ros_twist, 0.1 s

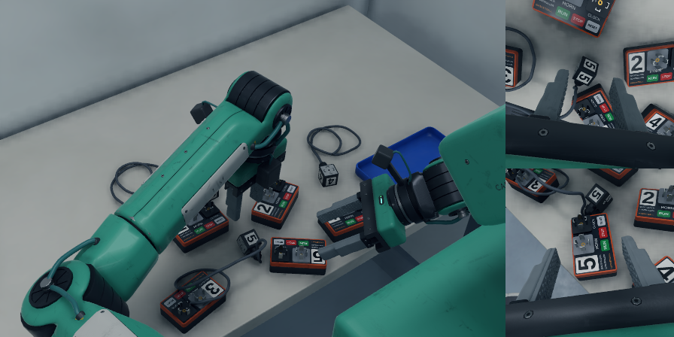R 464 -155 70, 51 64 -57, 79 -62 0, 66. L 569 -72 99, 8 2 -100, 23 -97 -1, 45. Camera -92 432 959, 57 -45 -69, -59 -81 3

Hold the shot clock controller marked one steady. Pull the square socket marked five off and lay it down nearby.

right_twist: {linear: {x: 0.000, y: 0.000, z: 0.000}, angular: {x: 0.00, y: 0.00, z: 0.00}}
right_gripper: {position: 0.067}
left_twist: {linear: {x: -0.002, y: -0.009, z: -0.010}, angular: {x: -0.02, y: 0.03, z: 0.06}}
left_gripper: {position: 0.045}
